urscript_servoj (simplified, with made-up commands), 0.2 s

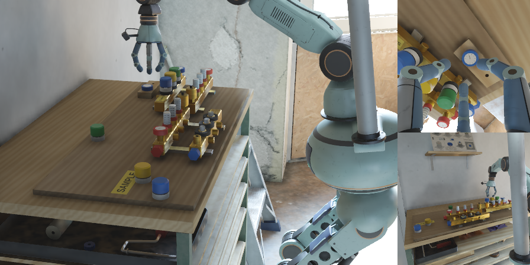R joints 17 46 50 10 79 54, 609 -159 113, -1 12 -99, 29 -95 -12, 50, tips 0 -33 147, 29 16 147, -28 16 146. Torso joints 243. Base. Camera 3 1830 700, 20 -91 -37, -98 -21 0
servoj([0.3001, 0.7999, 0.8643, 0.1660, 1.3737, 0.9383])
rq_move(166)
set_thumb([0.000, -0.033, 0.147])
set_index([0.029, 0.016, 0.147])
set_middle([-0.028, 0.016, 0.146])
set_torso([0.243])
set_base([0.000, 0.000, 0.0000])

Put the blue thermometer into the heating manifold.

servoj([0.2699, 0.8223, 0.9062, 0.0724, 1.2669, 0.9050])
set_base([0.000, 0.000, 0.0001])
